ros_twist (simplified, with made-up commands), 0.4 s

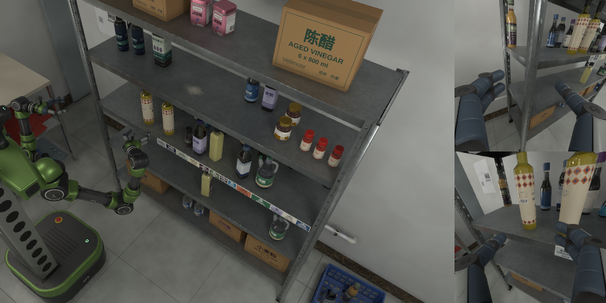R 553 -327 1055, 89 43 -15, 43 -90 0, 79, tips 0 -49 145, 12 47 147, -12 47 147. L 507 233 977, 84 -53 -9, -53 -85 0, 82, tips 0 50 145, 12 -49 147, -12 -49 146. Base. Camera -385 -1367 2442, 59 31 -74, 54 -84 8

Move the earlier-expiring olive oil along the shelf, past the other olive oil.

right_twist: {linear: {x: 0.087, y: -0.140, z: 0.123}, angular: {x: -0.04, y: 0.08, z: -0.18}}
right_gripper: {position: 0.080}
right_thumb: {thumb_x: 0.000, thumb_y: 0.000, thumb_z: 0.000}
right_index: {index_x: 0.000, index_y: 0.000, index_z: 0.000}
right_middle: {middle_x: 0.000, middle_y: 0.000, middle_z: 0.000}
left_twist: {linear: {x: 0.000, y: 0.000, z: 0.000}, angular: {x: 0.00, y: 0.00, z: 0.00}}
left_gripper: {position: 0.081}
left_thumb: {thumb_x: 0.000, thumb_y: 0.000, thumb_z: 0.000}
left_index: {index_x: 0.000, index_y: 0.000, index_z: 0.000}
left_middle: {middle_x: 0.000, middle_y: 0.000, middle_z: 0.000}
cmd_vel: {linear: {x: 0.000, y: 0.000}, angular: {z: 0.000}}
